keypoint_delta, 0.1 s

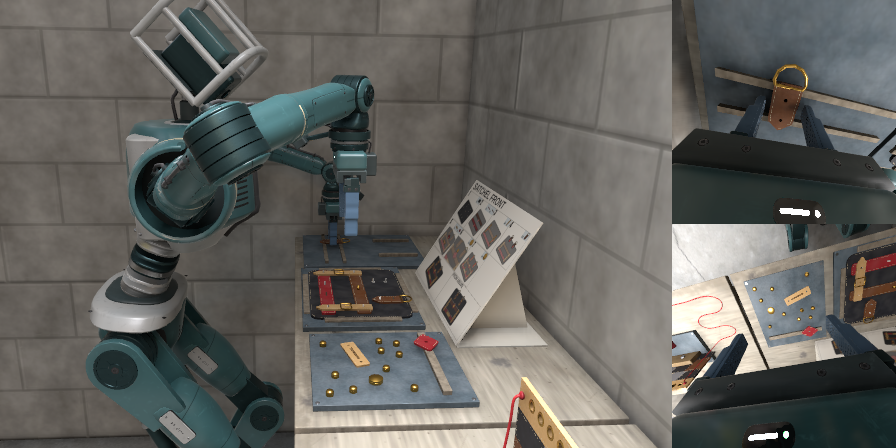R 24 255 946, 0 100 0, -7 0 100, 110. L -3 518 1684, 0 100 -1, 9 -1 -100, 51. Base. Camera 539, 0 27 96, 100 -2 0

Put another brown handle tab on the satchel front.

L500500500498500524502499476 B500500500
